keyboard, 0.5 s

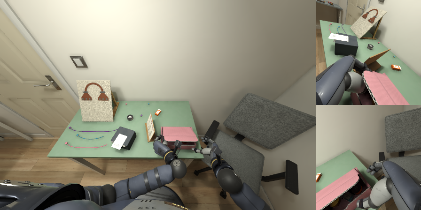R 229 579 239, -50 66 55, 78 8 62, 77, tips 15 1 125, 24 92 125, 7 93 126, -10 40 66, -21 39 59. L 29 620 300, 21 57 80, 97 0 -25, 0, tips 15 -40 124, 23 -54 125, 6 -53 125, -10 -43 56, -22 -42 50. Base. Head 8 47. Camera 714, 0 73 68, 100 0 0

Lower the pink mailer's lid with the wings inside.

R> a14 r54 w9 k13 q15 l3 x1
